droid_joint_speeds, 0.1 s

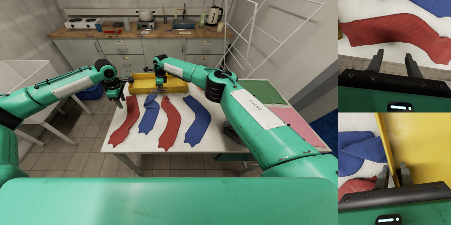R joints 84 -6 -96 36 -84 76 -49, 752 74 893, 1 13 -99, 100 1 1, 26. L joints 76 51 -77 104 82 -93 -38, 577 272 948, 0 -1 -100, -100 0 0, 50. Torso joints 641. Base. Head 0 52. Camera 132 2 1425, 62 0 -79, 0 -100 0

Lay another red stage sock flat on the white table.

[-0.12, 0.01, 0.27, -0.02, 0.19, -0.29, -0.15, 0.76, 0.00, 0.01, 0.00, 0.00, 0.00, 0.00, -0.01, 0.55, 0.000, 0.000, 0.000, 0.00, 0.00, 0.00]
